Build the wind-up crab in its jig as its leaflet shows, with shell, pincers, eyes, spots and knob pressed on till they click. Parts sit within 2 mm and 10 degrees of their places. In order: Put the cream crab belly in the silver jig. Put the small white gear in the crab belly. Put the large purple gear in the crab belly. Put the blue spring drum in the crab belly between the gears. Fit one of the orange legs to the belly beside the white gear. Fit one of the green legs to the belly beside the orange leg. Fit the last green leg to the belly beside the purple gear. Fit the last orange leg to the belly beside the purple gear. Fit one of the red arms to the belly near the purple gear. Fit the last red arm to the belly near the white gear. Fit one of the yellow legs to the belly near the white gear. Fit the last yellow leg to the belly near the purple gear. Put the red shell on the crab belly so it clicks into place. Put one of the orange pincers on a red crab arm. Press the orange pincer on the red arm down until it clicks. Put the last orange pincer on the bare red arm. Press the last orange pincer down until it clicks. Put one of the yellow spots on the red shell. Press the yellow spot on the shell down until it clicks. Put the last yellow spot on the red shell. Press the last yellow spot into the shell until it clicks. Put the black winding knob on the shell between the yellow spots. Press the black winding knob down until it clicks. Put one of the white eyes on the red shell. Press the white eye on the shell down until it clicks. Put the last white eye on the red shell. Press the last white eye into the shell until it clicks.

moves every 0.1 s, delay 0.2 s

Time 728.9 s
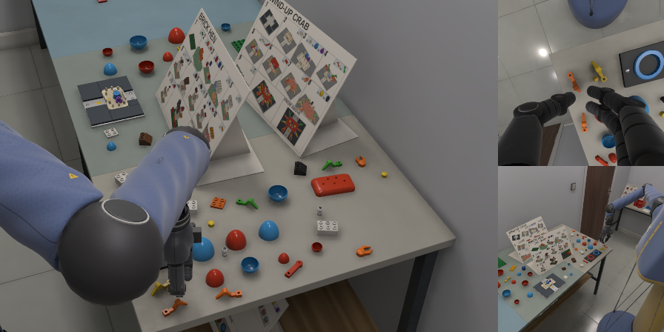C542 R467790474500600500496500600018t500479676i515520678m485520678e459655378

R500502498
hold
hold
hold
R498501501
R498505502
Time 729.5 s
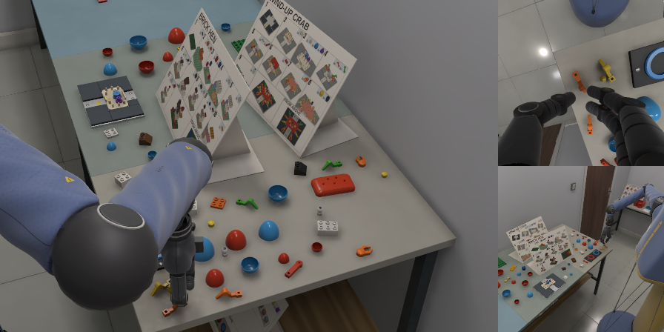C542 R467792472500600500496500600018t500479676i515520678m485520678e459655377

R498508502
R498511502
R498512501500501500500
R499511500
R499507500
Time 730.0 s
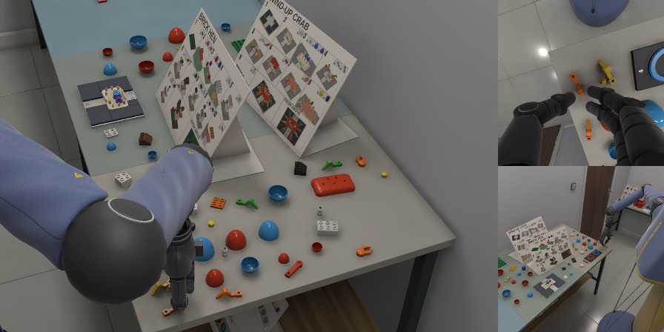C542 R467798473500600500497500600018t500479676i515520678m485520678e462656381

R498504500
hold
hold
hold
Rt500504500i500495500m500495500
hold
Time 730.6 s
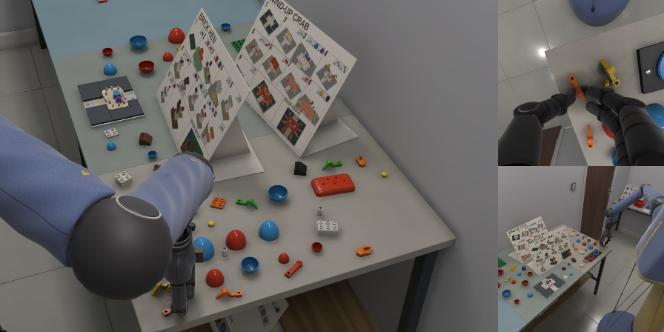C542 R467800473500600500497500600018t500479676i515520678m485520678e462657382

Rt500504500i500494500m500495500
Rt500504500m500496500
Rt500502499i500498499m500498499
Rt500505498i500496498m500496498
Rm500497499
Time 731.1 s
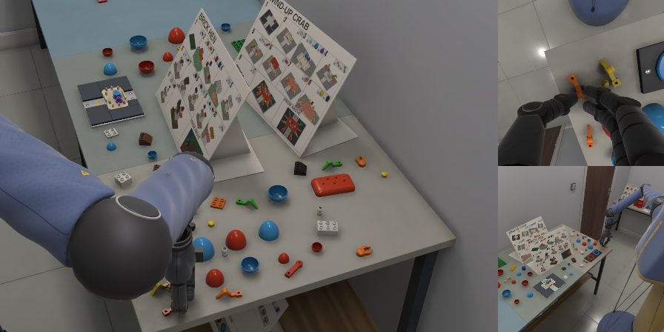C542 R467800473500600500497500600007t500484676i515514678m485514678e462657382

Rt500503499
hold
hold
R499497500
R499495500i500496499
R498490501
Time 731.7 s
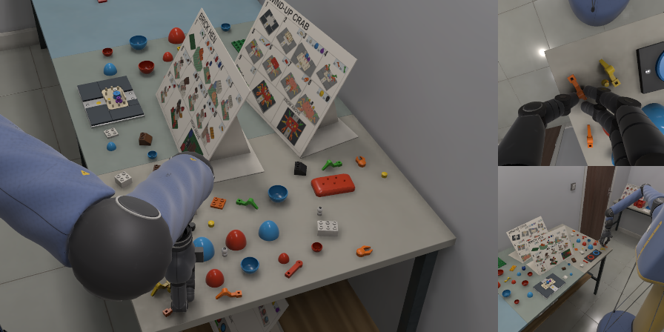C542 R467800473500600500497500600004t500486675i515513678m485510677e462657381

R497484504
R495477509500499500500
R494472517
R490470529500497500500
R487471540500495500500
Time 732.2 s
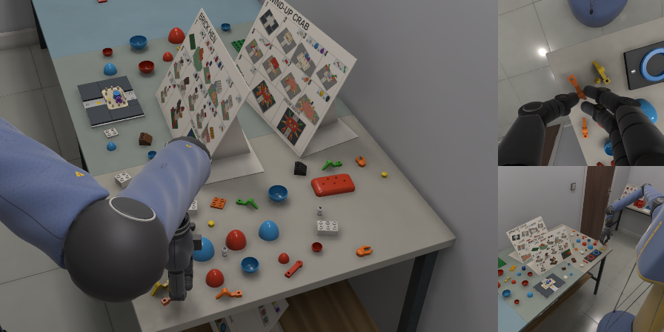C542 R466792476500600501496499600004t500486675i515513678m485510677e461656380

R483476549499494500500e531496542
R481481556499492501500e535496556
R481486559500490501500e533497560
R480490559500489501500e531496562
R479491560501489500500e527496566
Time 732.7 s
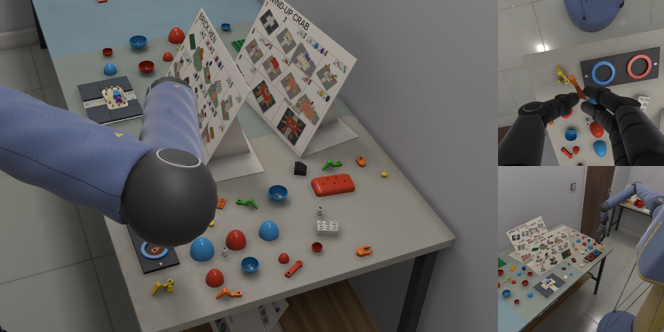C542 R457779505499600501482499598004t500486675i515513678m485510677e479654407

R478493560501489500500e522499568
R478495561501489501500e518499569
R479497560501489501500e513501567
R479497560501489501500e509501566
R479497560501488501500e505501566
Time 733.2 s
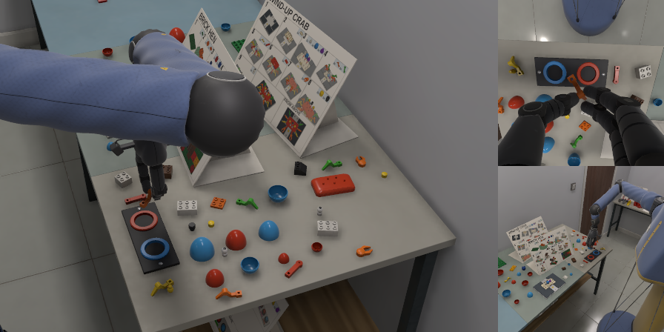C542 R447776536499600501464499593004t500486675i515513678m485510677e490652441

R479497560501488501500e501501565
R478499560501489501500e498502563
R478498560502489500500e495503559
R478498560501489500500e492503559
R478497560501489501500e489500558
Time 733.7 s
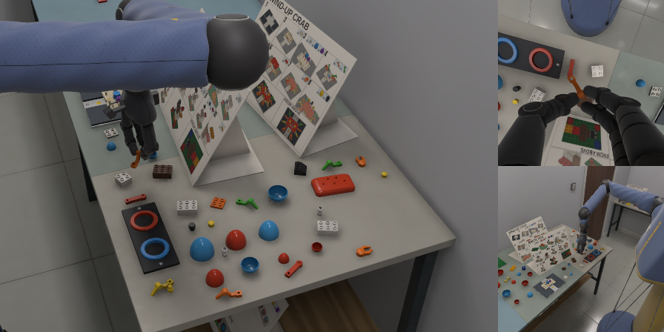C542 R436776570496600501444497583004t500486675i515513678m485510677e492652480

R478498559501489501500
R478498559501489500500
R478498559501489500500e480502555
R478499560501488500500e478501554
R478500560501489500500
